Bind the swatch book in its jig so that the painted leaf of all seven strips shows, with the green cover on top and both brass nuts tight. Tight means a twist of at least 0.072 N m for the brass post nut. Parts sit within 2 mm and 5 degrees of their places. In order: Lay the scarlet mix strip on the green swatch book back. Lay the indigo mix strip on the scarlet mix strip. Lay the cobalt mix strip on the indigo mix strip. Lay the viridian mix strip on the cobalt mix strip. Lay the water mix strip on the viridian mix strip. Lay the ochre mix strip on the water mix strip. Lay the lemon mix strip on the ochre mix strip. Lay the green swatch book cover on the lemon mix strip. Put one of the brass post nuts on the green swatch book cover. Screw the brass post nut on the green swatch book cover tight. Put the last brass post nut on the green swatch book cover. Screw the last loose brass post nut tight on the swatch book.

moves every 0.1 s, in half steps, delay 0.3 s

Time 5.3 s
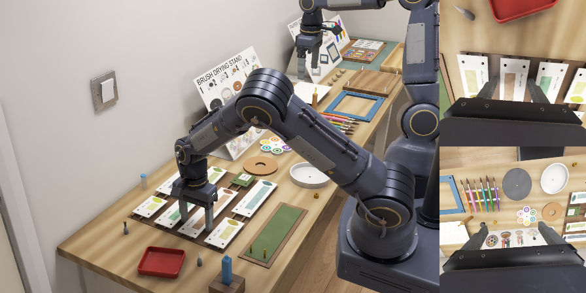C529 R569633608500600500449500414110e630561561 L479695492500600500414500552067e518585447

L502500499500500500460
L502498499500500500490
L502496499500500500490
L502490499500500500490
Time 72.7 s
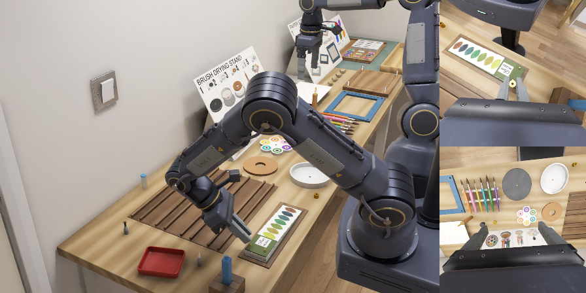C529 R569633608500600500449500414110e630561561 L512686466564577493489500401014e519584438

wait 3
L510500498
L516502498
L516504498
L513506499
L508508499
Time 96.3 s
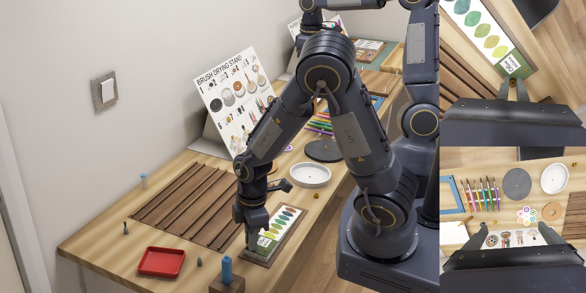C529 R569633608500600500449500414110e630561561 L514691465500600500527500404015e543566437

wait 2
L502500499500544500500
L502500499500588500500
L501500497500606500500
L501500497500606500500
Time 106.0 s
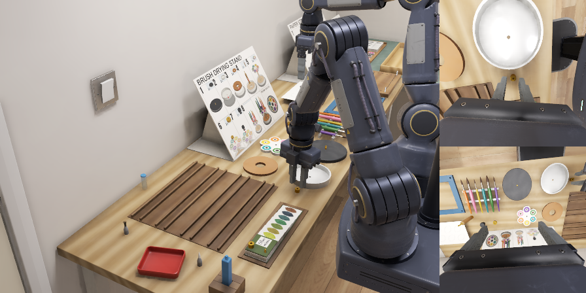C529 R569633609500600500449500414110e630561561 L553693533500600500570500428026e561570488

L501514497
L499504498
L499500498
L499498498500500500492
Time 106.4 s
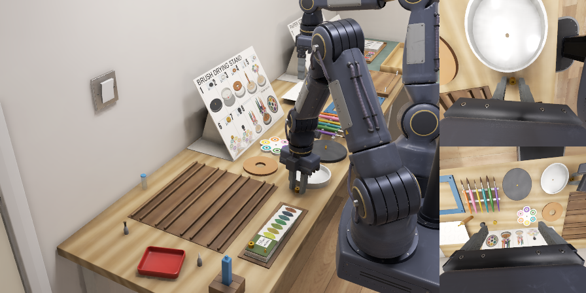C529 R569633609500600500449500414110e630561561 L553697533500600500570500428026e561573491

hold
hold
L501500497
L501500497500500500492
hold
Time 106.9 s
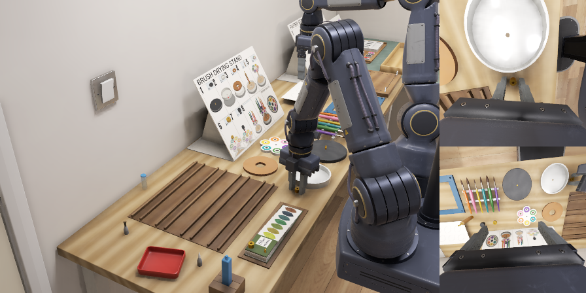C529 R569633609500600500449500414110e630561561 L552698533500600500570500428021e561573491

L501498497500500500494
hold
L501498497502500499494
L501496497
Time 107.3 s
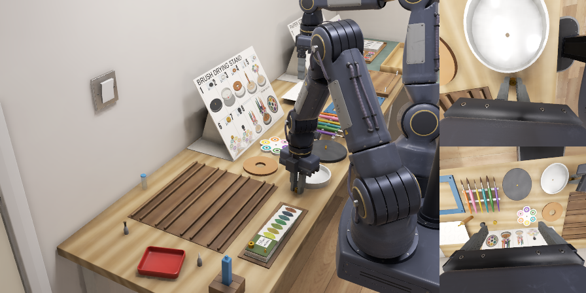C529 R569633609500600500449500414110e630561561 L553698533500600500570500428014e561573491

L499490498
L499474498
L497458493500498500500
L492450473500494500500
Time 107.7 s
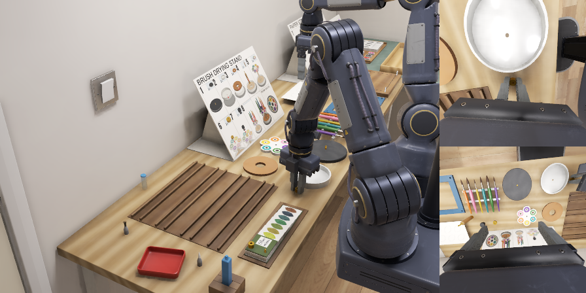C529 R569633609500600500449500414110e630561561 L553697532500600500570500428014e560573491

L482452453500488500500
L470466428500480500500
L462484410498474501500
L459496400498472501500
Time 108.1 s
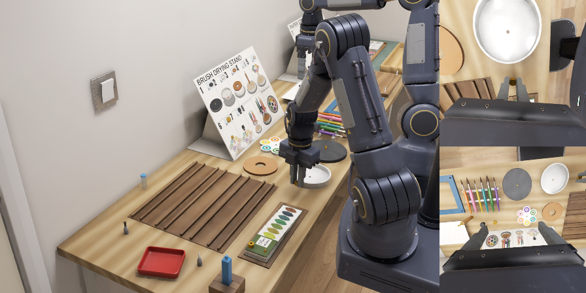C529 R569633609500600500449500414110e630561561 L551688528500600500573500432014e561567481

L458498398500472500500
L458498398500472500500
L458500398498472501500
L458500398498472501500
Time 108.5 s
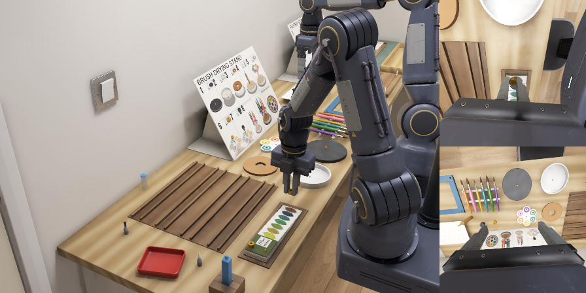C529 R569633609500600500449500414110e630561561 L542686508500600500585500447014e559562467

L458498398500472500500
L457498401500472500500
L457500401498472501500
L461500406498474501500
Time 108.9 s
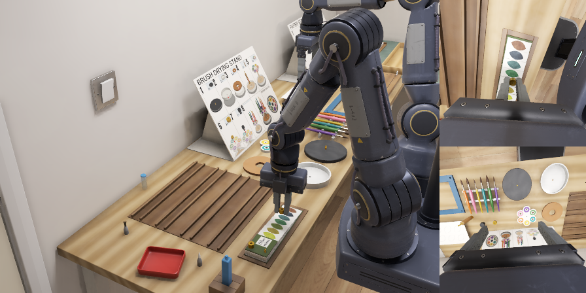C529 R569633609500600500449500414110e630561561 L534686489500600500593500464014e558560457

L463500411499476503500
L470500430499482503500
L478502449498486501500
L487504473498492501500
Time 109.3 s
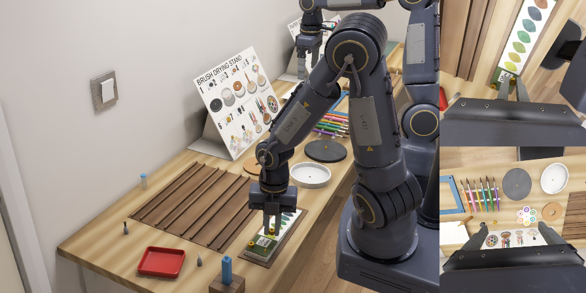C529 R569633608500600500449500414110e630561561 L526686468501600501599500483014e557560444

L495504487
hold
L500500500500500500500
L500498500
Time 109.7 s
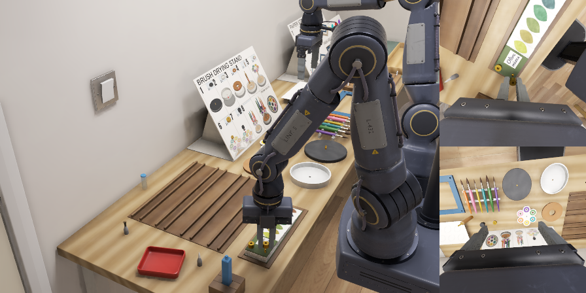C529 R569633608500600500449500414110e630561561 L522686459500600500600500492014e556560439

hold
hold
hold
hold
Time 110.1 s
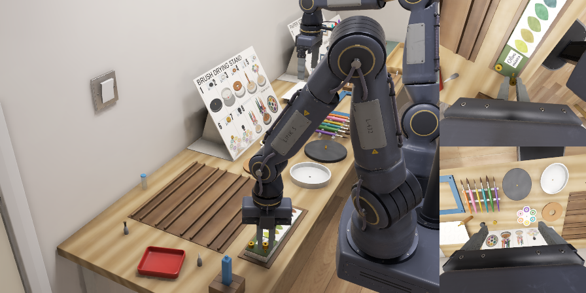C529 R569633608500600500449500414110e630561561 L522687459500600500600500492014e556560439

L502502506
L504506509
L503508507
L501510502
L502510499
L502508499
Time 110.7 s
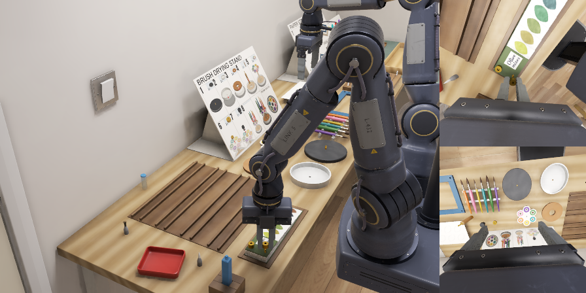C529 R569633608500600500449500414110e630561561 L522687460500600500600500492014e555560441

L502508499
L502508499
L502508499
L502506499
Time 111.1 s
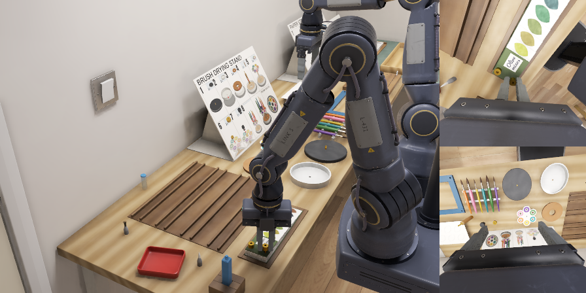C529 R569633608500600500449500414110e630561561 L522689460500600500600500492014e553561443

hold
L501502497
hold
hold
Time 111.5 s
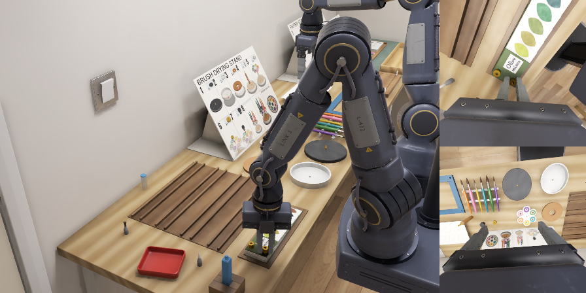C529 R569633608500600500449500414110e630561561 L522691460500600500600500492014e551562445

L501502497500546500500
L501502497500594500500
L501502497500614500500
L501502497500616500500
L501502497500616500500
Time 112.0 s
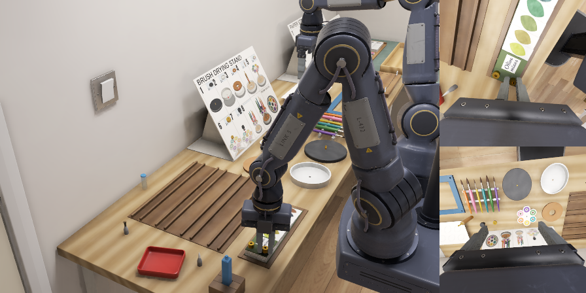C529 R569633609500600500449500414110e630561561 L522691460500600500596500470014e551562444

L501502497500614500500
L501502497500618500500
L501502497500614500500
L501502497500618500500
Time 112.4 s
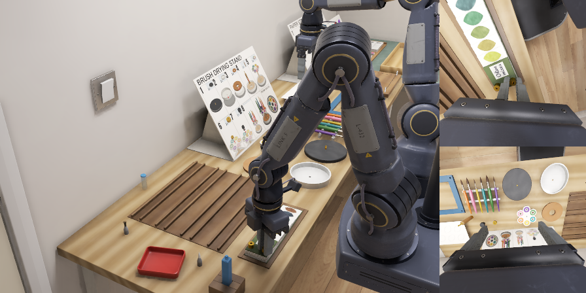C529 R569633608500600500449500414110e630561561 L522691461500600500541500409014e550563438

L501502497500616500500
L501502497498616501500
L501502497498618501500
L501502497500614500500
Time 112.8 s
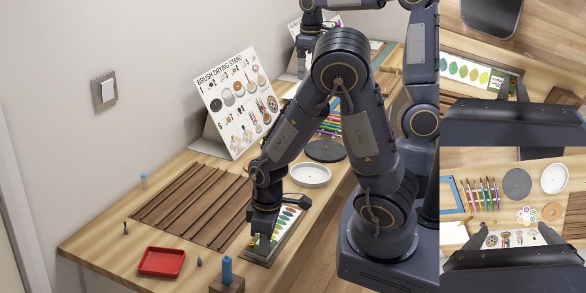C529 R569633608500600500449500414110e630561561 L522691461500600501451501413014e548564433

L501502497500614500500
L501502497500614500500
L501502497500616500500
L501502497500618500500
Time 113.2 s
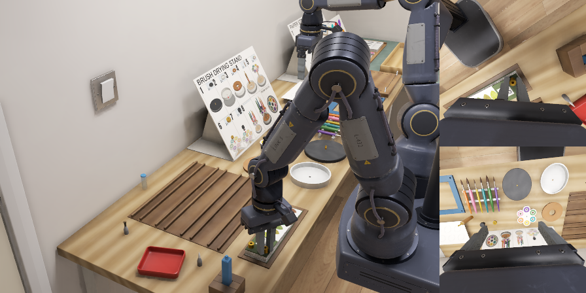C529 R569633608500600500449500414110e630561561 L522691461500600500405500470014e547565430

L500502496501618502500
L500502496501614502500
L499502498498614501500
L499502498498616501500
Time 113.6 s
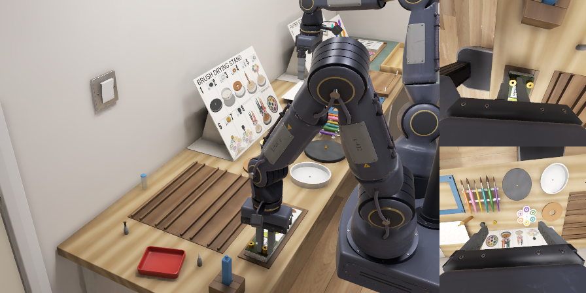C529 R569633608500600500449500414110e630561561 L522691461500600500420500561014e546566427

L499502498500616500500
L499502498500618500500
L499502498501618502500
L499502498501616502500
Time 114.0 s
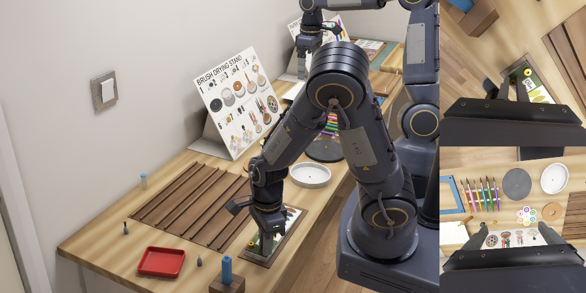C529 R569633608500600500449500414110e630561561 L522691461500600500481500598014e545567425

L499502498500606500514
L499502498500570500507
hold
hold
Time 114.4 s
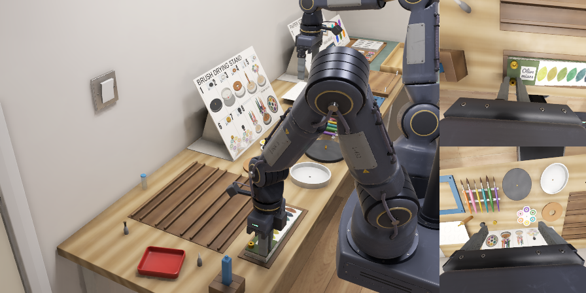C529 R569633608500600500449500414110e630561561 L522691460500600500568500573014e544569421

L502500499
hold
L502498499500494500500
L502498499500454500500
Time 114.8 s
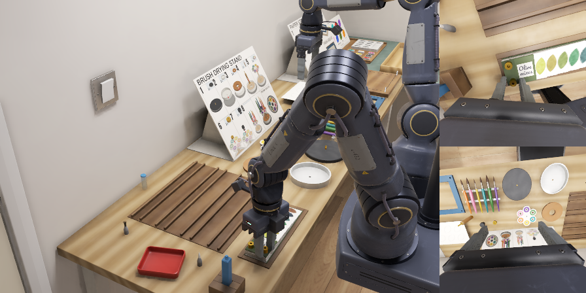C529 R569633608500600500449500414110e630561561 L522692460500600500576500565021e544569421

L502498499500410500500
L500498500500388500500
L500500500500386500500
L502500499500388500500
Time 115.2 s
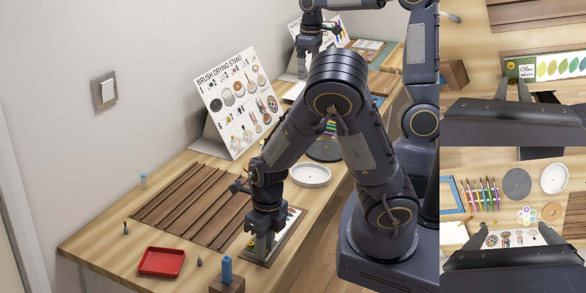C529 R569633608500600500449500414110e630561561 L522692460500600500550500587021e544568422

L502498499500384500500
L501498497501386502500
L501498497501386502500
L502498499500384500500
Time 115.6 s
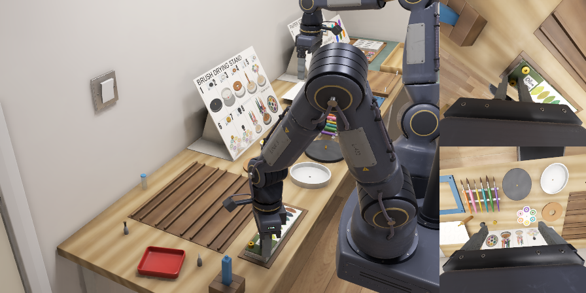C529 R569633608500600500449500414110e630561561 L522692461500600500469500595021e545567425

L503498501500386500500
L502500499500386500500
L502500499500386500500
L502500499500386500500
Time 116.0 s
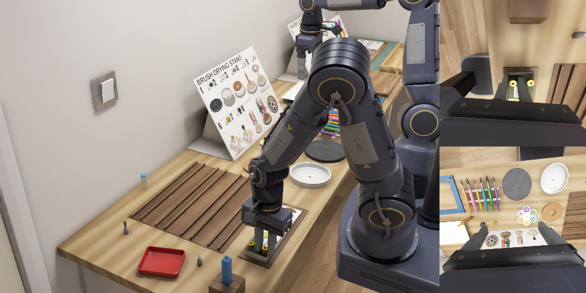C529 R569633608500600500449500414110e630561561 L522691460500600500413500549021e546566427

L502498499500388500500
L502498499502384499500
L500498500502384499500
L499500498500386500500
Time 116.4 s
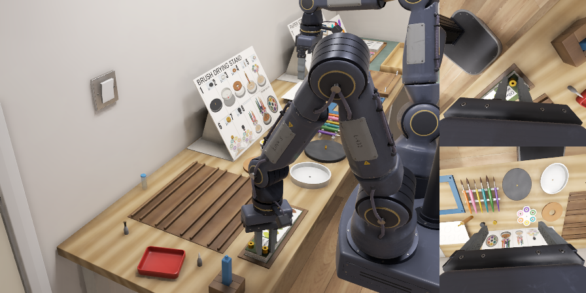C529 R569633608500600500449500414110e630561561 L522692460500600500405499468021e547565430

L501500497500386500500
L502498499500386500500e502496510
L502498499500386500500
L502500499500388500500
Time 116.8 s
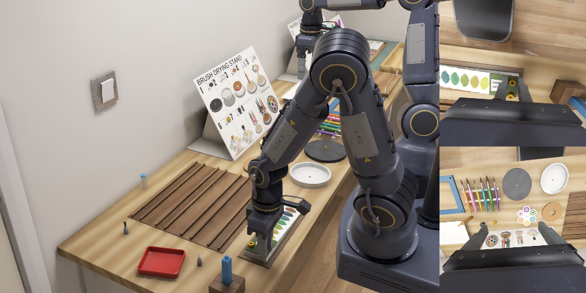C529 R569633608500600500449500414110e630561561 L522691460500600500462500408021e548564433

L502500499500386500500
L502498499500386500500
L502498499500386500500
L502498499500384500500
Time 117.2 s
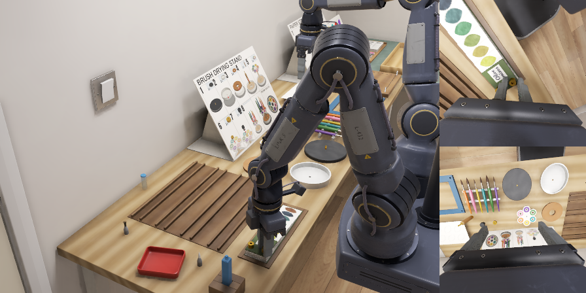C529 R569633608500600500449500414110e630561561 L522691460500600500544500410021e548563436

L500498500501394502492
L500500500501434502500
L502500499500478500500
hold
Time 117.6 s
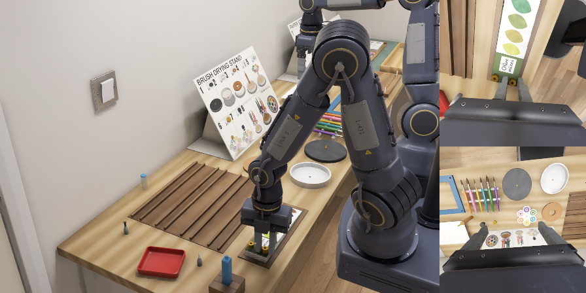C529 R569633608500600500449500414110e630561561 L522691460500600500596500474021e550562441

L501498497500500500494
hold
L501498497500500500494
hold
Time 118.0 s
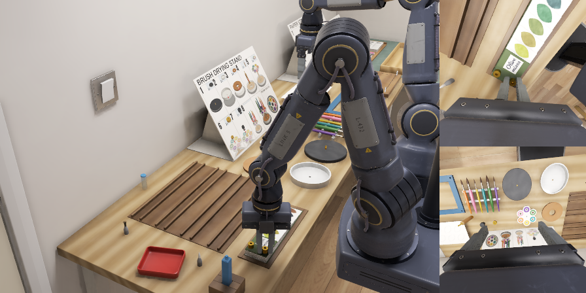C529 R569633608500600500449500414110e630561561 L522691461500600500600500493014e551562444

hold
L502500499500548500500
L502500499500594500500
L501500497500614500500
L501500497500616500500
L501500497500614500500
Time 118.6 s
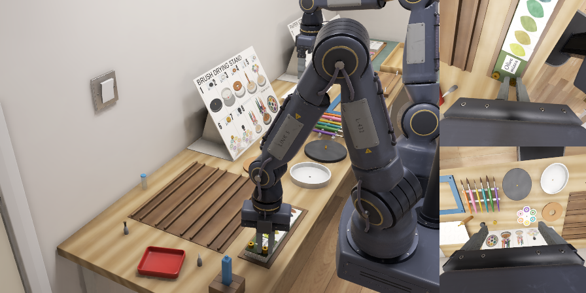C529 R569633608500600500449500414110e630561561 L522691461500600500592500461014e550562442

L502500499500614500500
L502500499500616500500
L502500499500612500500
L502500499500614500500
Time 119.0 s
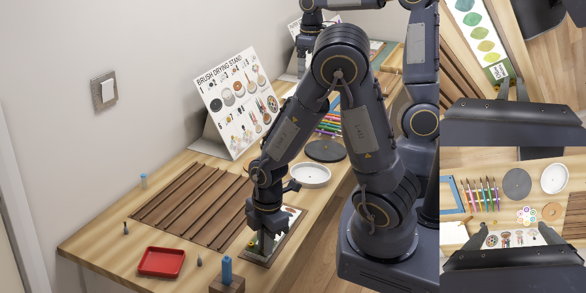C529 R569633608500600500449500414110e630561561 L522691461500600500540500409014e549563437

L502500499500614500500
L502500499500616500500
L501500497500614500500
L501500497500614500500
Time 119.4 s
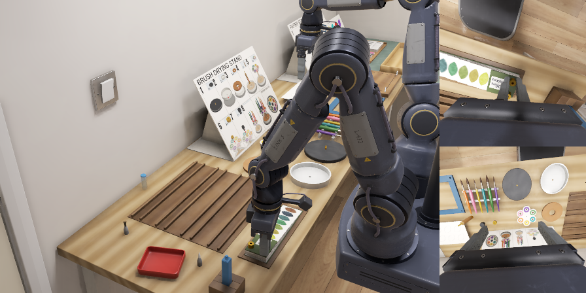C529 R569633608500600500449500414110e630561561 L522691460500600500458500409014e548564433

L502500499500612500500
L500500500500612500500
L500500500500612500500
L502500499500616500500
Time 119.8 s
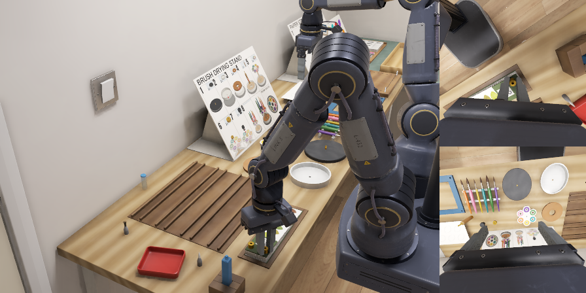C529 R569633608500600500449500414110e630561561 L522691460500600500402500481014e546565429

L502500499500616500500
L502500499500614500500
L502500499500614500500
L502500499500614500500
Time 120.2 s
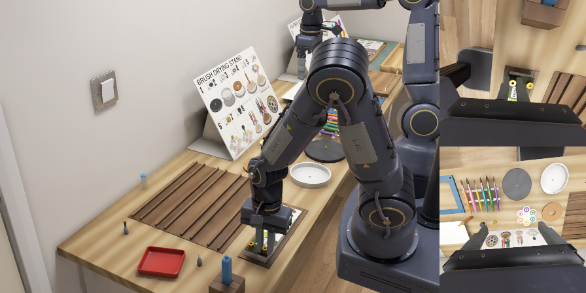C529 R569633608500600500449500414110e630561561 L522691460500600500414500552014e546566427

L502500499500614500500
L502500499500616500500
L502500499500616500500
L502500499500616500500
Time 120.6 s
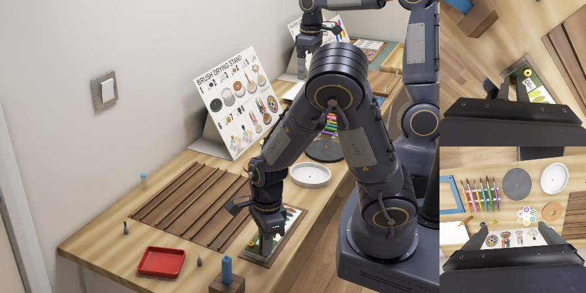C529 R569633608500600500449500414110e630561561 L522691461500600500481500598014e545567424

L501500497500608500515
L501500497500566500507
L501500497500524500500
hold
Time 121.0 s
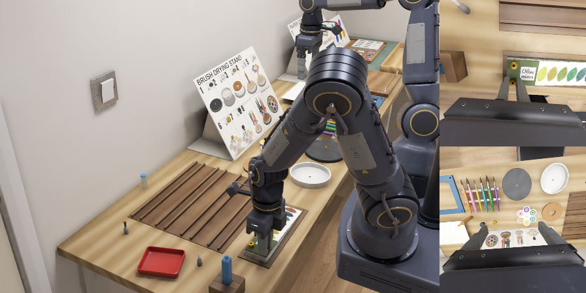C529 R569633608500600500449500414110e630561561 L522692461500600500562500579014e544569422

hold
hold
L501498502500492500500
L501498502500452500500
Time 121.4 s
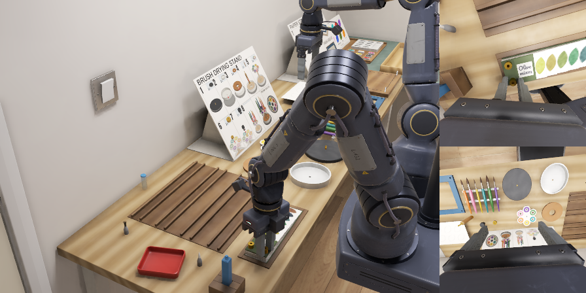C529 R569633608500600500449500414110e630561561 L522692460500600500576500565021e543569421

L502498499500410500500
L501498497500390500500
L502498499501388502500
L502500499501386502500
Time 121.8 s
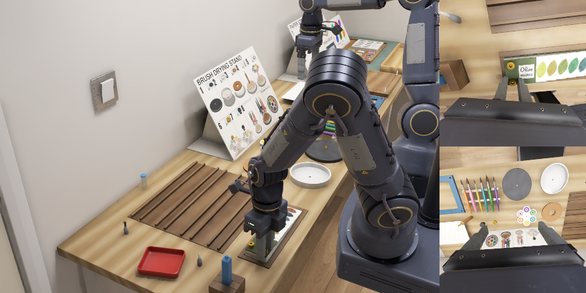C529 R569633608500600500449500414110e630561561 L522692461500600500558500581021e543569421

L502500499500386500500
L502498499500384500500
L500498500500384500500
L502498499500386500500
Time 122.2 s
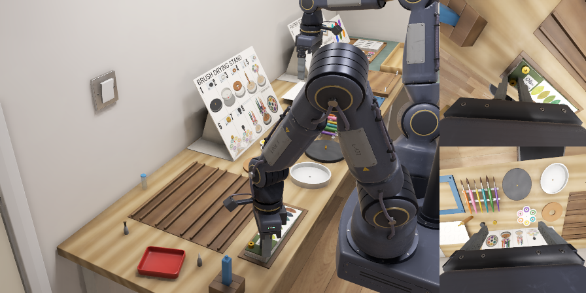C529 R569633608500600500449500414110e630561561 L522692460500600500480500598021e545567424

L502500499500388500500
L502500499500388500500
L502498499500384500500
L502498499500386500500
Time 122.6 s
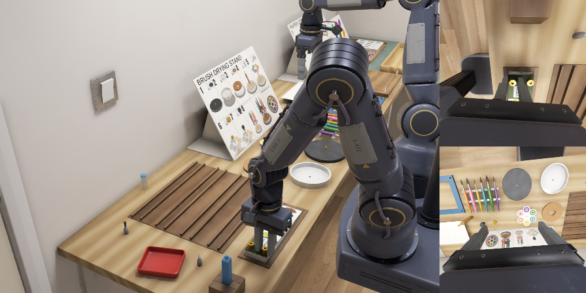C529 R569633608500600500449500414110e630561561 L522691460500600500408500540021e546566427

L501498497500388500500
L501500497500384500500
L500500500500384500500
L501500502500386500500
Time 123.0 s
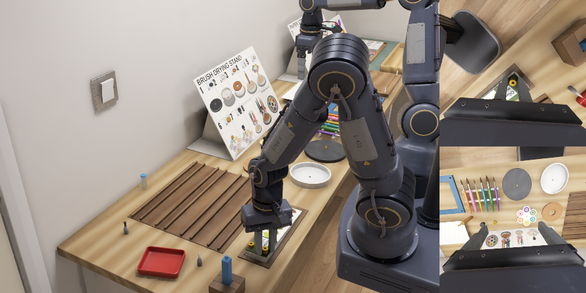C529 R569633608500600500449500414110e630561561 L522691460500600500405500468021e546565430

L502498499500384500500
L502498499500384500500
L502498499500384500500e504496511
L502500499501388502500
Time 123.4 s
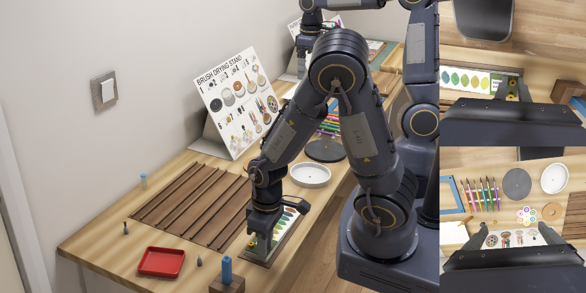C529 R569633608500600500449500414110e630561561 L522692461500600500461500408021e547564433

L501500497501388502500
L502498499500386500500
L502498499500386500500
L502500499500386500500
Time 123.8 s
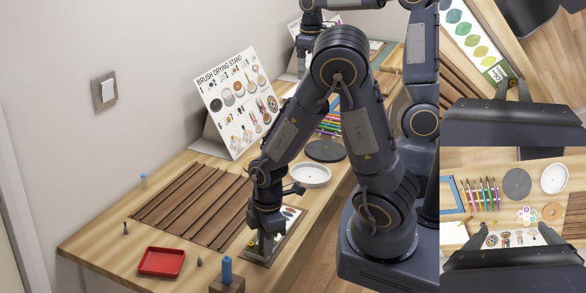C529 R569633608500600500449500414110e630561561 L522691460500600500544500410021e548563436

L502500499500394500492
L500498500500432500500
L499498498500474500500
hold
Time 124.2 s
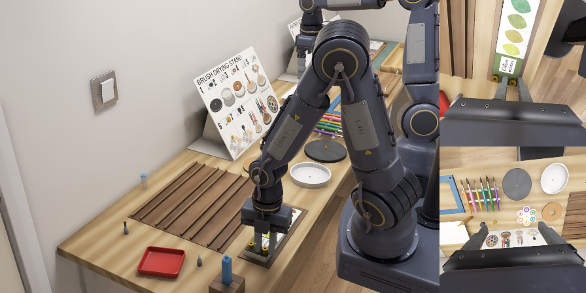C529 R569633608500600500449500414110e630561561 L522691460500600500596500472021e550562441

hold
L502500499501500502494
hold
L502500499500500500494
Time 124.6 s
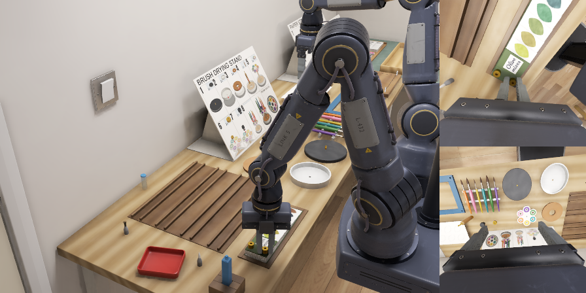C529 R569633608500600500449500414110e630561561 L522691460500600500600500493014e550562444

hold
hold
L502500499500548500500
L502500499500594500500
L502500499500614500500
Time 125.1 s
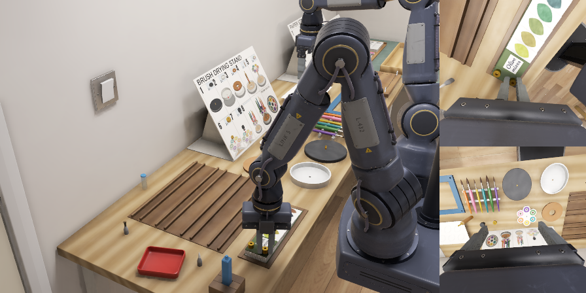C529 R569633608500600500449500414110e630561561 L522691460500600500600500493014e551562444

L502500499500616500500
L502500499500614500500
L502500499500614500500
L502500499500612500500
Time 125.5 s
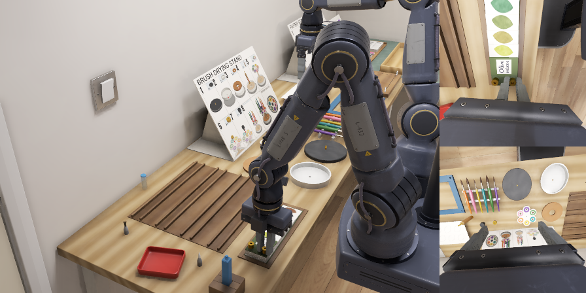C529 R569633608500600500449500414110e630561561 L522691460500600500575500434014e550562440

L501500497500616500500
L501500497500614500500
L501500497500616500500
L502500499500616500500
